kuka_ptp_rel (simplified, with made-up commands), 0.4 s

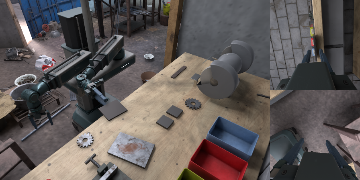R joints 78 8 8 0 -90 -47, 134 -578 666, 0 0 -100, -51 -86 0, 80. L joints -68 53 67 -90 -58 0, 476 -357 905, 98 -17 0, 0 0 -100, 30. Torso joints 416. Camera 1056 -807 1568, -50 59 -63, 77 64 0

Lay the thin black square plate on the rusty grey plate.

L: PTP_REL {A1 1.24, A2 4.0, A3 3.9, A4 0.07, A5 1.24, A6 -0.04}
